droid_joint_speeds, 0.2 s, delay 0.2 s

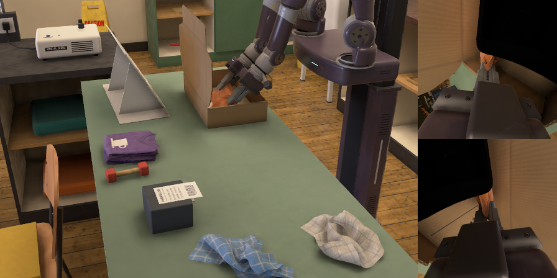R joints -27 2 78 83 -140 31 75, 466 -61 82, 70 0 -71, 71 0 70, 10. L joints -27 5 74 86 -141 31 76, 465 64 80, 69 1 -72, -72 0 -69, 7. Torso joints 735. Base. Camera 984 1673 815, -23 -86 -47, -96 26 -1

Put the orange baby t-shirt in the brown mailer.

[0.00, 0.00, 0.00, 0.00, 0.00, -0.01, 0.00, 0.94, 0.01, 0.00, 0.00, 0.00, 0.00, -0.01, 0.00, 0.96, 0.000, 0.000, 0.000, 0.00]
